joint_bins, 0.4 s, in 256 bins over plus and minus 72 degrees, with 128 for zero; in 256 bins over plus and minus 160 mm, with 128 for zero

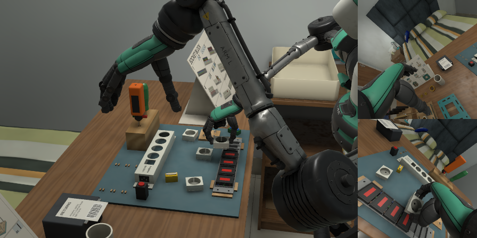R joints 77 80 -95 132 38 -54 64, 417 -236 92, 2 0 -100, 99 10 2, 44, tips 15 17 124, 23 76 125, 6 76 125, -10 42 56, -22 42 51. L joints 94 57 -44 98 72 -105 31, 496 299 462, 0 -1 -100, -100 0 0, 96, tips 15 12 123, 21 -106 124, 4 -106 125, -13 -107 122, -28 -104 102. Torso joints 299. Base. Camera 287 948 775, 20 -87 -45, -98 -20 -3

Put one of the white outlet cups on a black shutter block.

124 134 127 134 119 125 139 79 128 128 128 128 128 128 128 128 128 128 128 128 128 128 128 128 128 128 128 128 128 128 255 128 128 128 128 128 128 128 128 128 128 128 128 128 128 128 128 128 128 128
